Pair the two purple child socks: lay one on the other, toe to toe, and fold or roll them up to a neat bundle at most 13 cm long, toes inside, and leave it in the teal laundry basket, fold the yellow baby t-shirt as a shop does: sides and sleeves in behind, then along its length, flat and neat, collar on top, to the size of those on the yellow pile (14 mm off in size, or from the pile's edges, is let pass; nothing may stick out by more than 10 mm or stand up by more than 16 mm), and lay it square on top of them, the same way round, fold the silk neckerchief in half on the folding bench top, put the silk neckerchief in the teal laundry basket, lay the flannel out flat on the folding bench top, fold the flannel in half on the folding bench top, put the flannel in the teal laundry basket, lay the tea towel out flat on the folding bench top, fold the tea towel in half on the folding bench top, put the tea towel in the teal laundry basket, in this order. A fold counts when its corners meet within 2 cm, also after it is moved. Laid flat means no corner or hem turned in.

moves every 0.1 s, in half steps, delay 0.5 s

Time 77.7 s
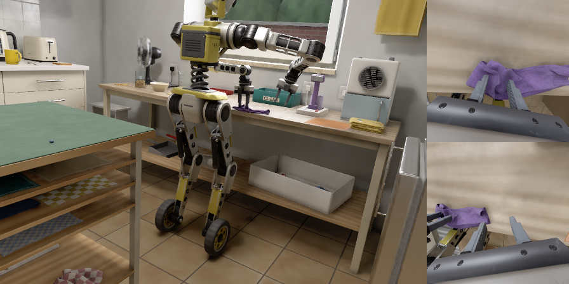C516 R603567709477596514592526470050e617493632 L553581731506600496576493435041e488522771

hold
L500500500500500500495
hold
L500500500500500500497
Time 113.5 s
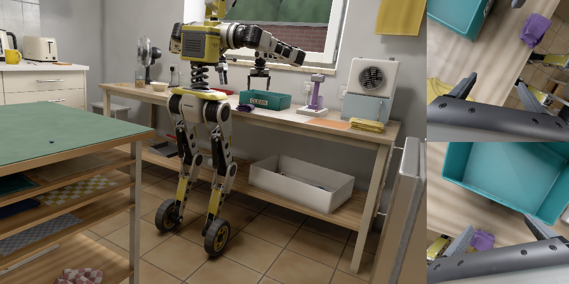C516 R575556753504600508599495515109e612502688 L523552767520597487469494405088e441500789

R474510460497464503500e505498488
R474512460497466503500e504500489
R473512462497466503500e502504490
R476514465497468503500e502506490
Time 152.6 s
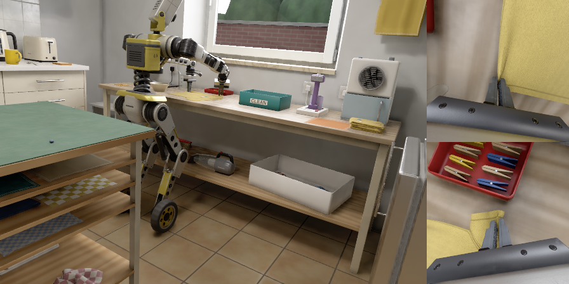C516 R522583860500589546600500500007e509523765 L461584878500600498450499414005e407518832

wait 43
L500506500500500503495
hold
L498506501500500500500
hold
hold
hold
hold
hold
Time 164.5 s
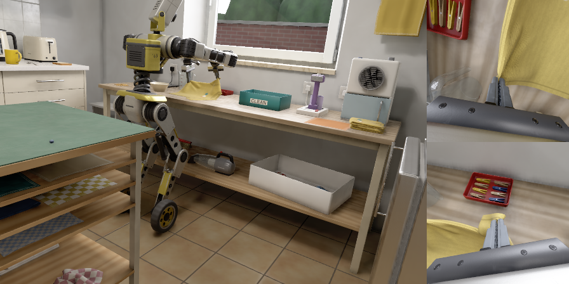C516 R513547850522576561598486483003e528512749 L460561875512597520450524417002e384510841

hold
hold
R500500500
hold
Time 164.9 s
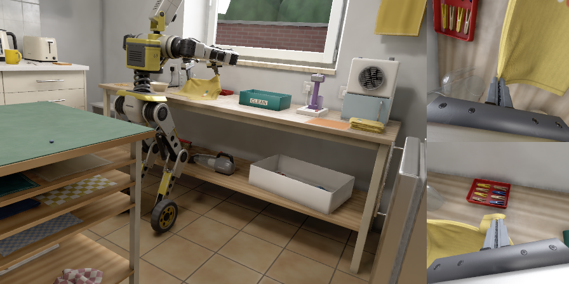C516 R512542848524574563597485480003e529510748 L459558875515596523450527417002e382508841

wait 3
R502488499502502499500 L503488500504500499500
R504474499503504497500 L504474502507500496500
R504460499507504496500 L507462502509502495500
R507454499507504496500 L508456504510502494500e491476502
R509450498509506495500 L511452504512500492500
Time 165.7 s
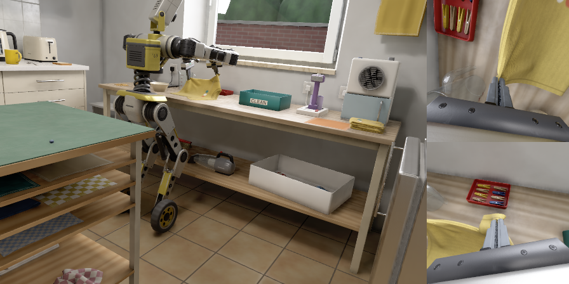C516 R512542848524573563597485481003e529511748 L459558875515596523450527417002e383508841

R509446498509506495500 L512446505512500492500
R510442499509506495500e503474497 L512442505513502494500
R511440501510506494500e503470497 L512442505515502493500
R508442501510506494500 L514442504513500491500
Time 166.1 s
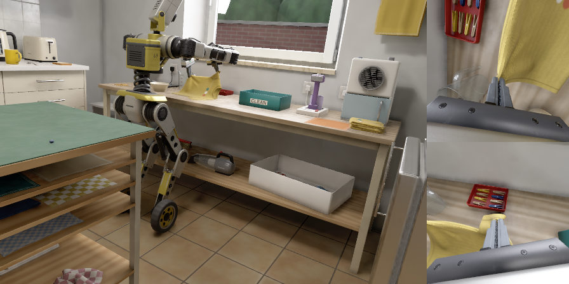C516 R513535848528570566596483477003e529508748 L461551876518594528451534420002e381505842

R508444501510506497500 L514444507513500491500
R508444501510504497500 L514446507512500492500
R510448502509504495500 L514452507512500492500
R510452502509504495500 L512454508512500492500
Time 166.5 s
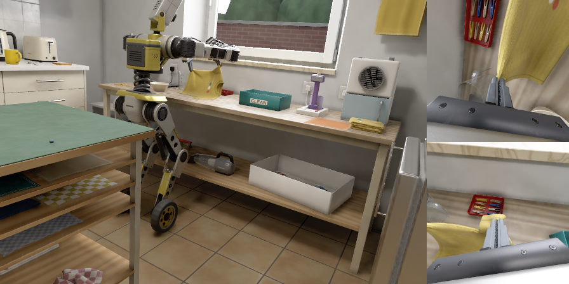C516 R515522848533564569594481472003e530503748 L464539877523590537452544424002e381500842

R510454505509504495500 L512456508510500494500
R511454507508504494500 L513454510510500494500
R513454510508504494500 L515452511510500494500
R515452511509504495500 L514452514512500492500
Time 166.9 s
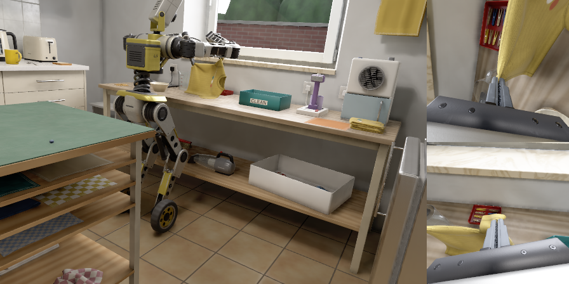C516 R517509848538557573592481467003e530499747 L467526878529584546456555429002e381496842

R513452512509504495500e494478505 L516452515512500492500
R513452512507504496500e494474502 L516456513512500492500
R513456512507504496500 L516456513510500494500
R515460511507504496500 L514460514510500494500
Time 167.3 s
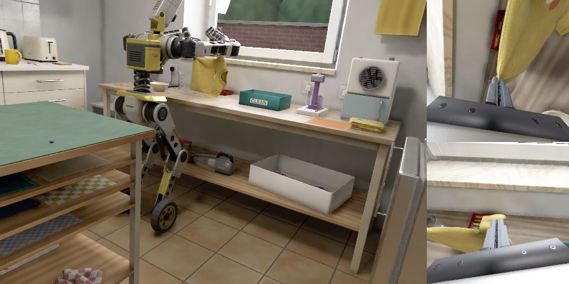C516 R519501849542552574591479463003e529495748 L469517880532579552458561433002e383493841

R512464511507502496500 L512464514509500495500
R511468509506502495500 L509470511509500495500
R509474508505502496500 L509474508506500495500e505482496
R507482505 L507482505505500496500e503486497
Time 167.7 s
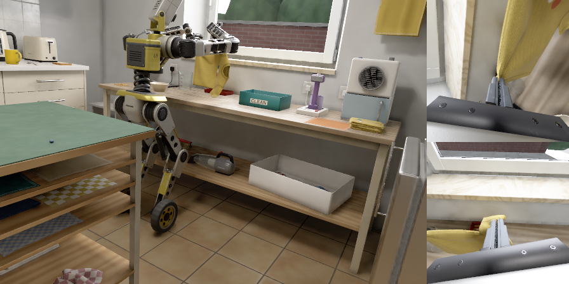C516 R522491852546546576589479460003e527491750 L473507883536573558461569438002e385490840

R504490505 L504490505
R501496502502500499500 L501496502
hold
R500500500 L500498500
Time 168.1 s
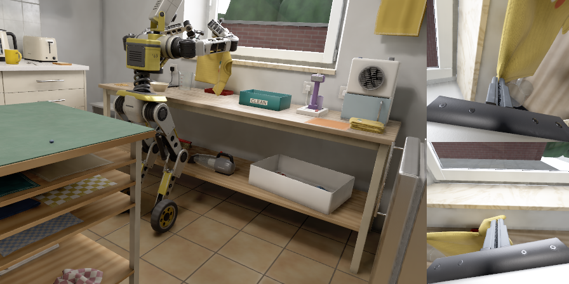C516 R525484854548541577588478457003e526489751 L475500885539568562464573442002e386487840

hold
hold
hold
hold
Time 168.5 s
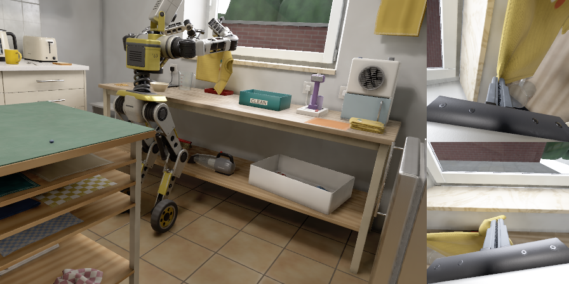C516 R525482854548540578588478457003e526488751 L475499886539567563465574443002e387486839

hold
hold
hold
hold
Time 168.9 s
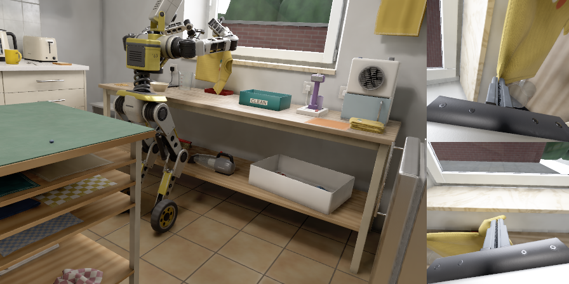C516 R525482855548540578588478457003e526488751 L475499886539567563465574443002e387486839

hold
hold
hold
R506500510 L506500510502500499500
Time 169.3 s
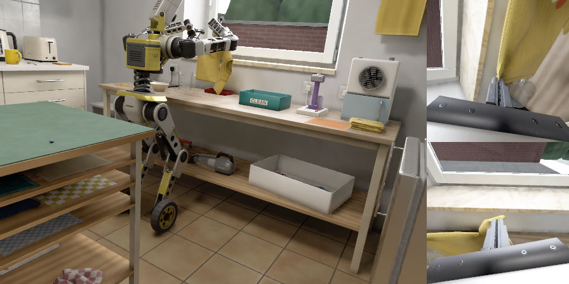C516 R525482855548540578588478457003e526488751 L475499886539567563465574443002e387486839

R514500522503500497500 L514500522504500499500
R519502531506500498500 L520502530506500498500
R523502533506502498500 L521502534505500496500
R523500533505500496500 L521502534505500496500
R519502531505500496500 L519500531506500498500
R515502524 L515502524506500498500
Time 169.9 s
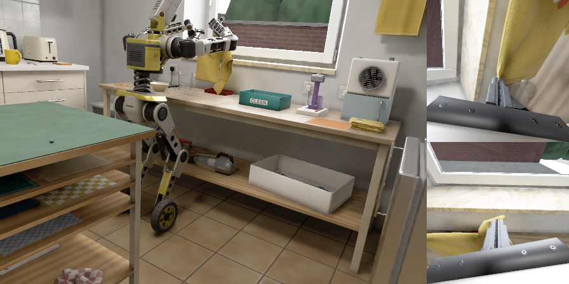C516 R526482857548540578587478457003e525488752 L477499888540566564465575444002e388486839

R509502516503500497500 L509502516
R504504507 L504506507
R500508500 L502508499
R498512494498500501500 L499514496
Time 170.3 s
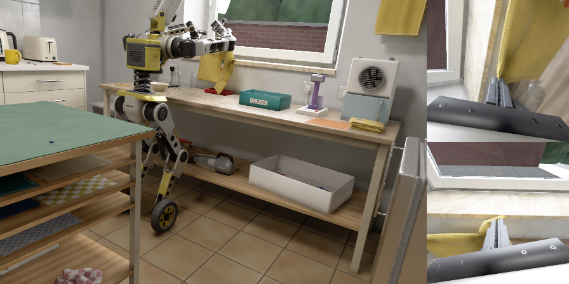C516 R531483864550536579587477456003e522489756 L481499895541563566466578447002e393487838

R496518493 L495516494
R495518491 L494518492497500500500
R494518490498500501500 L494516490497500503500
R491514487497500503500 L491514487497500503500
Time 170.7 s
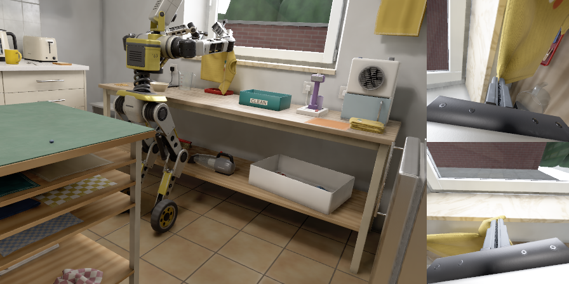C516 R532484866550534580587477456003e522490757 L483501897542562567467579448002e395488838

R489510481497500503500e509498489 L489510481497500503500
R485506473497502503500e511494485 L484508475496500501500
R481506469494500502500 L481506469494500502500
R479506466493500504500 L477506464495500504500
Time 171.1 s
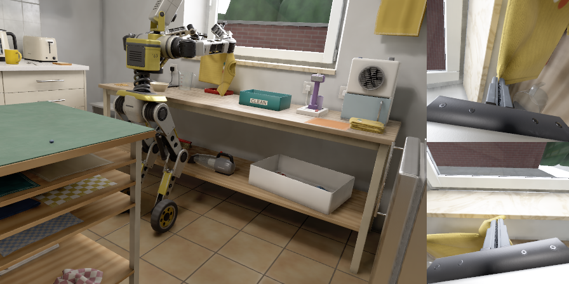C516 R531488864549536579587477456003e523492755 L481504895541563566466578447002e393490839

R477506464494500505500 L476506463495500504500
R476508463495500504500 L476508463494500502500e474494504
R479512463494500502500 L477510464493500504500
R477514464493500504500 L477512464494500505500
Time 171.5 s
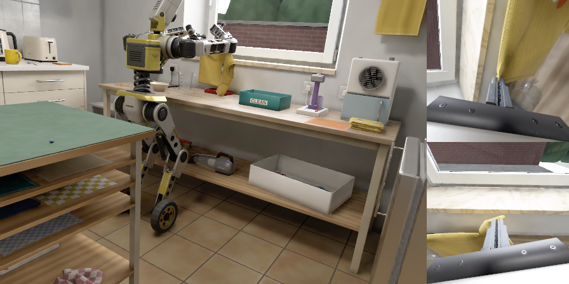C516 R528489859549539578587478457003e525492752 L478506890540565564466576444002e389491840

R477516464493502504500 L477516464494500505500
R475520461493502504500 L476522460491500505500
R475526458491500505500e511500482 L475526458491500505500
R475528458492500506500 L475528458491500505500
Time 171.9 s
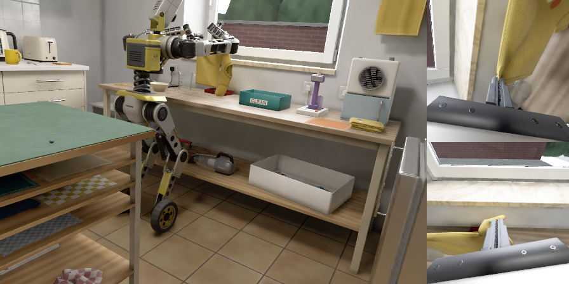C516 R523491851548543577588478458003e528492749 L473508882538569561464572441002e383490841

R474528460494500505500 L474530460490500506500
R475530461493500504500 L474530460490500506500
R478530461491500505500 L476528463491500505500
R480526467493500504500 L480526467494500505500
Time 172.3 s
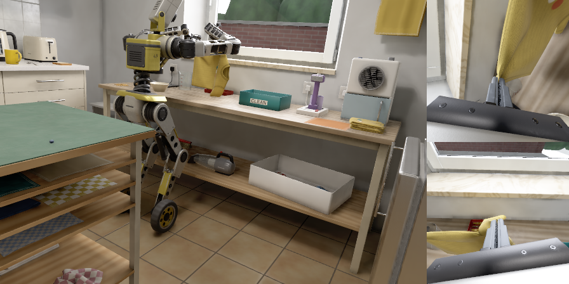C516 R517496841546550574589479459003e530493746 L467513873536574557461567437002e379491841

R482522473495500504500 L484522472495500504500
R489516481497500503500 L489516481495500504500
R492510488497500503500 L492510488
hold
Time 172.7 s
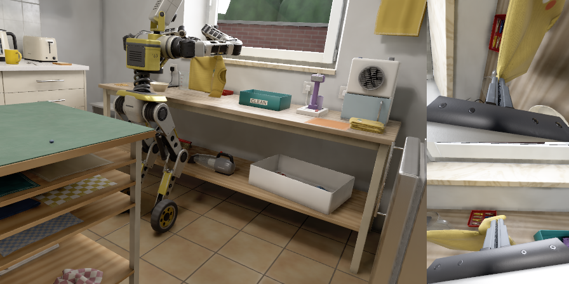C516 R512502834544554571589480460003e532495743 L462518865533578552459562433002e375493842

R499502498 L499502498
hold
R500500500
hold
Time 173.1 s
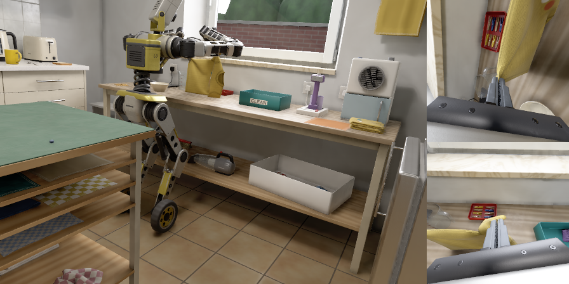C516 R509505829543557570590481460003e533496741 L460522860531581550457559432002e373495842

hold
hold
hold
hold
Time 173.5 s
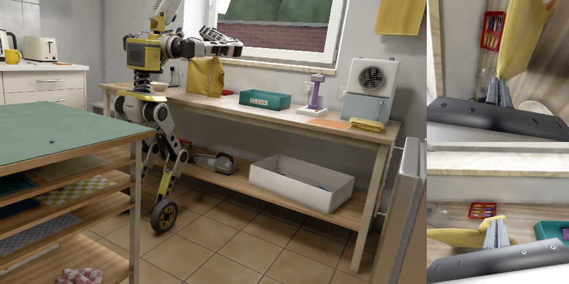C516 R509506829543557570590481461003e533496741 L460522860531581550457559432002e373495842

hold
hold
hold
hold
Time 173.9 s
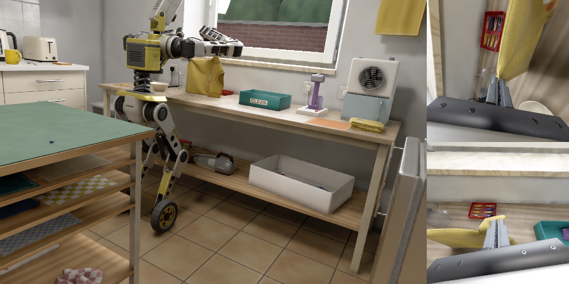C516 R509506829543557570590481461003e533496741 L460522860531581550457559432002e373495842

hold
hold
R496508493497500500500 L495508494496500501500
R491518484496500501500 L490518485494500502500
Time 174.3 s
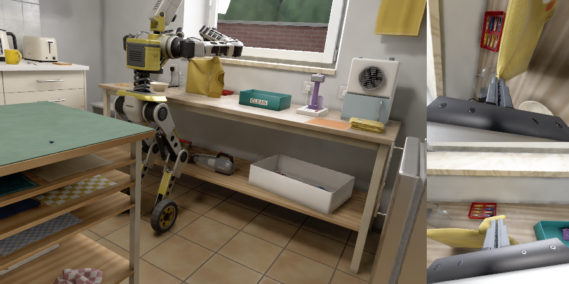C516 R509506829543557570590481461003e533496741 L460522860531581550457559432002e373495842

R488526479495500504500 L486526478494500502500
R484532475494502505500e503506495 L485532473494500505500
R481536471493502504500e505508493 L483536470492500506500
R481540469493500504500e505508490 L480540470491500505500
R480542467491500505500e505514490 L477542467491500505500e484508500
R479542466490500506500 L477542464490500506500e484508500
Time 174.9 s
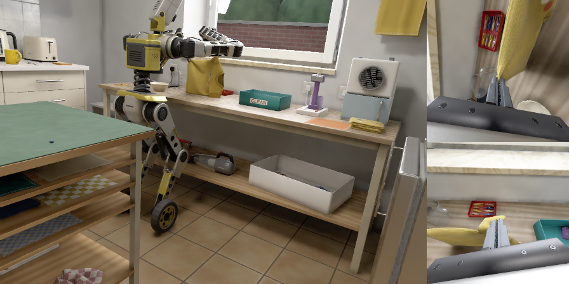C516 R508508827543559569590480461003e534498741 L458525858530582548457557430002e372496842

R477542464490500506500 L480542464490500506500
R479544466491500505500 L479544466490500506500
R480540467491500505500 L480540467490500506500
R481538469491500505500 L481538469490500506500
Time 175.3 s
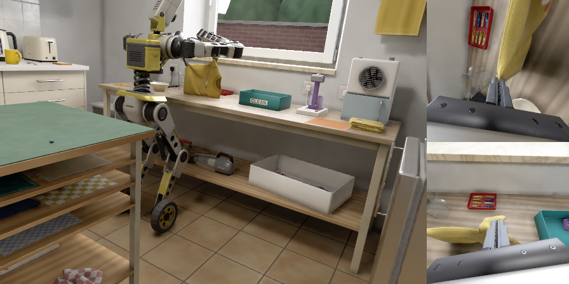C516 R504516821541564565590481462003e534500739 L454533852527586544455551427002e369499842

R483536470493500504500 L481536469491500505500
R483536470494500505500 L481536469491500505500
R481536469492500506500 L480536470490500506500
R480540467491500505500 L478538468490500506500
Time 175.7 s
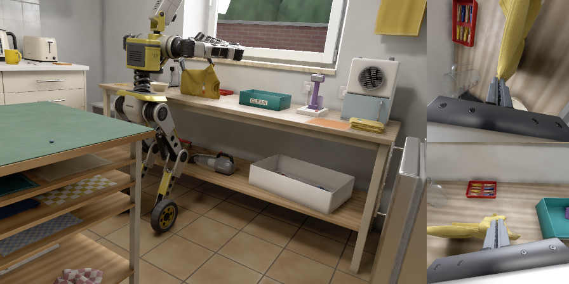C516 R499525813538570561591483463003e535503738 L449542844523590537452544424002e367502842

R478540468491500505500 L480540467490502506500
R477540467491500505500 L480540467490500506500
R480538467491500505500 L480538467490500506500
R481536469493500504500e499512498 L481536469491500508500
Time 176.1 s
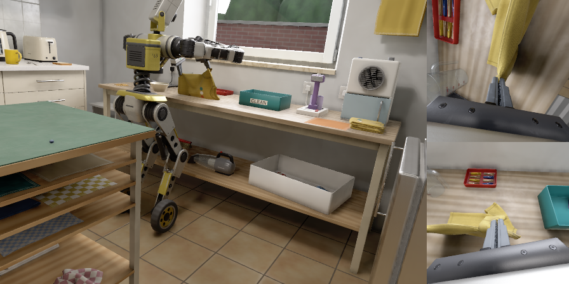C516 R495533807535574557592484464003e535507737 L445550838520593531451537421002e366505842

R484534472494502505500e500508497 L483534470491500508500
R484530475494500505500e500512497 L485532473491500505500
R486526478493500504500 L486526478493500504500
R487522482494500502500 L487520482493500504500
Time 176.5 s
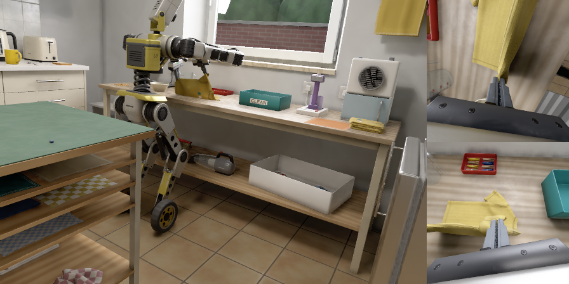C516 R491542799532579552593485465003e535511736 L441558831515596524449528419002e364509841

R491516487497500503500 L492514488e497498500
R495510491 L496510493497500503500
L497504497
hold
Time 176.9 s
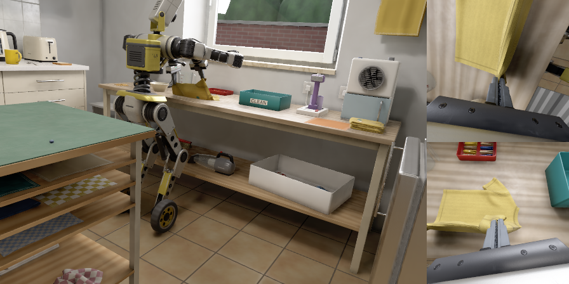C516 R487549794530582548593486466003e535514736 L437565825511598517448521417002e364513841

hold
hold
hold
hold
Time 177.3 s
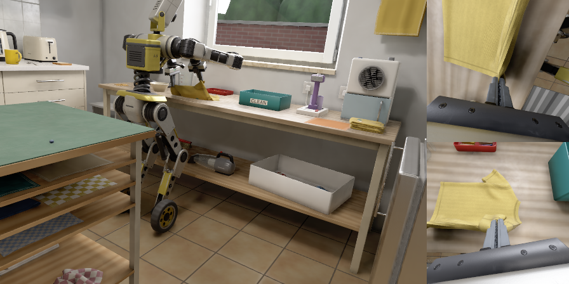C516 R485552791529584546593487466003e535515736 L436568822509599514448517416002e364513841

R492510491491500505500 L496506495
R486522483482498510500 L494514490
R482532479478496514500 L491520487
R481536474475496516500 L490522485
R481538474473494518500 L490522485
R482534479476494518500 L490520488
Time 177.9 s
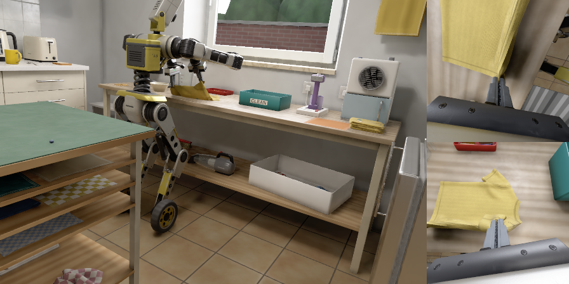C516 R485553790528585544593487466003e534515736 L435569822509599514448517417002e363513841

R486526483482494513500 L492516491
R489518491489494509500 L495510494
R496512498494494505500 L499506498498500501500
R505506509500494503500 L501504504497500503500
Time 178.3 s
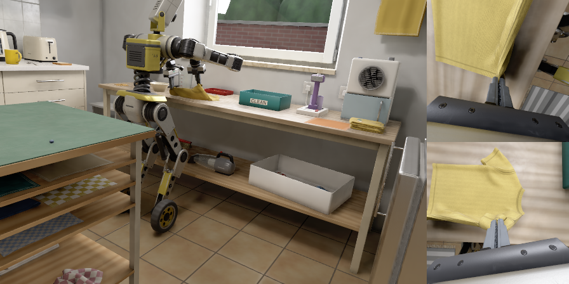C516 R481559786518593531595491470003e534519735 L434573819509599514448517417002e362516840

R511502519503494503500 L504502507493500504500
R515500527504492502500 L506500510490500506500
R517500530506492500500 L509500513488500508500
R520500533506492500500 L509500513488500508500
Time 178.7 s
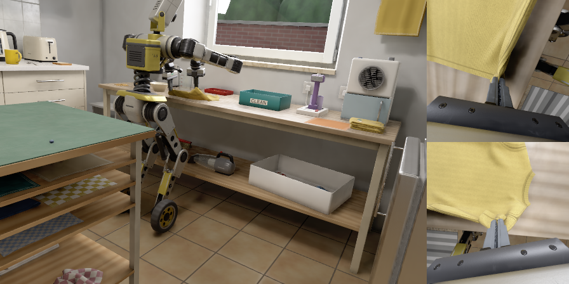C516 R478564783508598520597497476003e534521733 L432576818509599514448517416002e362517840

R518500534506492500500 L506500513488500508500
R518502534506492500500 L508500512488500508500
R519508531506492500500 L506502510490500506500
R519514531507492502500 L506504510491500505500
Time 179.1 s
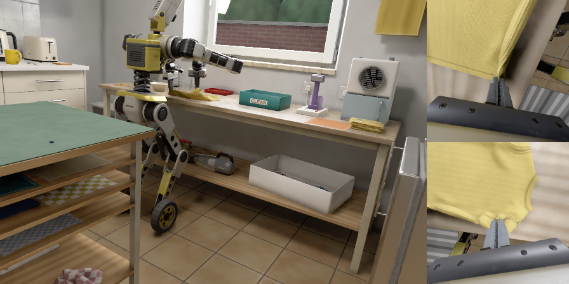C516 R481565787506597522598499481003e535521732 L433576819505599509447510416002e363517840

R518524534508492501500 L505508509490500506500
R521532537510490499500 L505512509490500506500
R521538537510490499500 L505514509490500506500
R518538534508490501500 L505514509491500505500
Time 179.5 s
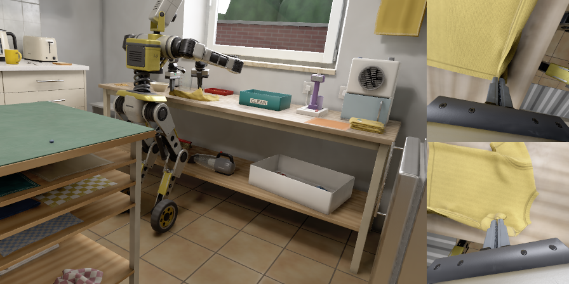C516 R486565795504596527599500487003e535521731 L435576822499600499447498415002e365516840

R516538531507492499500e497508500 L506514508491500505500
R513534528507492499500 L505514506493500504500
R510526521506494500500 L502510506495500504500
R508516512504498499500 L501506504497500503500
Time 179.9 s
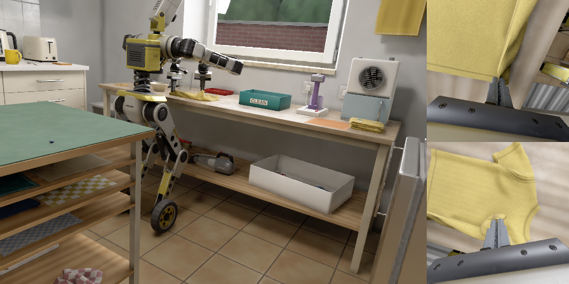C516 R490572803502594533600501494003e535523729 L436579824495599491447490416002e368518840

R504508507
hold
R500500500
hold
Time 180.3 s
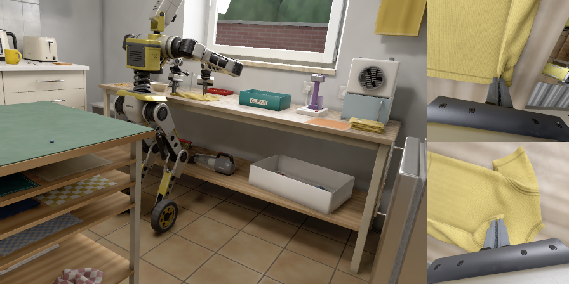C516 R493579809500593537600501499003e534525729 L437581826492599486448484416002e370519840

hold
hold
R500500500500498500500 L500504500
L500510500502500499500
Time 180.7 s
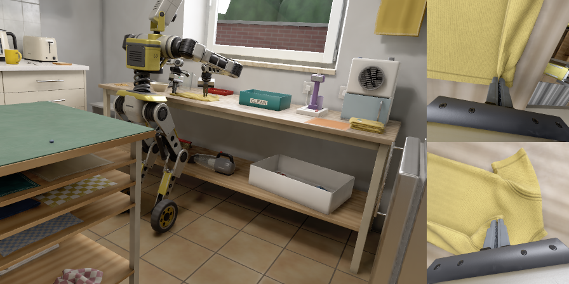C516 R493580810500592538600500500003e534526729 L437582826491598485448483417002e371519840

L500512500504500499500
L500508500506500498510
L501504502505500496505
L503502503506500495505
L504500507507500496500
L505500509507500496519
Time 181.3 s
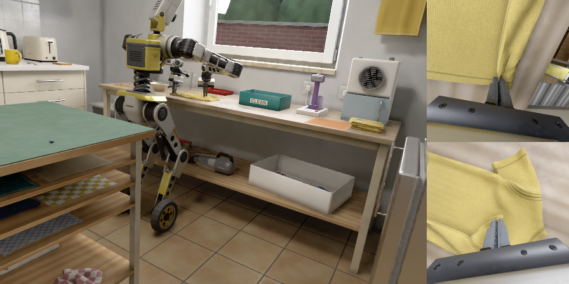C516 R493580810500592538600500500003e534526729 L437583826492599487448485416002e370520840

L505500509506500495500
L505498509506500495521
L504496507507500496500
L504494505506500498500
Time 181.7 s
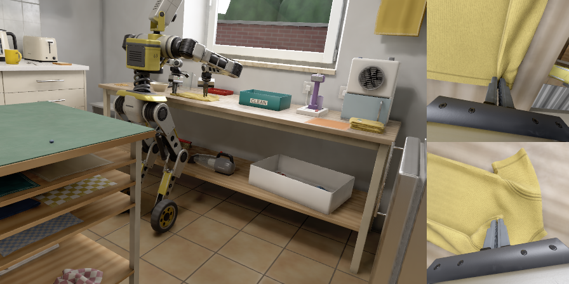C516 R493580810500592538600500500003e534526729 L438583827494599491447490416005e369520840

L504492505505500496500
L502490506505500496504
L503488503
L501486502502500499500
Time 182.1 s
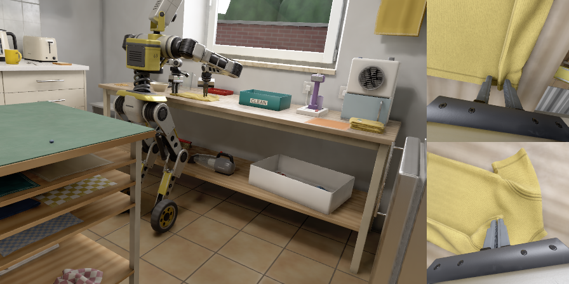C516 R493580810500592538600500500003e534526729 L439583829498600496447496415026e369519840

L502484499
L500480497500500500504
L499474496
L498470494
